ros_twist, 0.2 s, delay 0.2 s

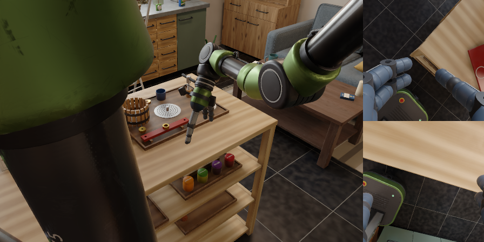R 595 -223 144, 5 2 -100, 52 -85 1, 126, tips 0 -75 146, 12 74 147, -12 74 147. L 425 383 268, 37 17 -91, 70 -70 15, 29, tips 0 24 145, 12 -23 147, -12 -23 147. Base. Camera -82 208 718, 73 -39 -56, -48 -88 0

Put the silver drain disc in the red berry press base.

right_twist: {linear: {x: 0.002, y: 0.000, z: -0.001}, angular: {x: 0.00, y: 0.00, z: 0.00}}
right_gripper: {position: 0.126}
right_thumb: {thumb_x: 0.000, thumb_y: 0.000, thumb_z: 0.000}
right_index: {index_x: 0.000, index_y: 0.000, index_z: 0.000}
right_middle: {middle_x: 0.000, middle_y: 0.000, middle_z: 0.000}
left_twist: {linear: {x: 0.000, y: 0.000, z: 0.000}, angular: {x: 0.00, y: 0.00, z: 0.00}}
left_gripper: {position: 0.029}
left_thumb: {thumb_x: 0.000, thumb_y: 0.000, thumb_z: 0.000}
left_index: {index_x: 0.000, index_y: 0.000, index_z: 0.000}
left_middle: {middle_x: 0.000, middle_y: 0.000, middle_z: 0.000}
cmd_vel: {linear: {x: 0.156, y: -0.209}, angular: {z: -0.11}}
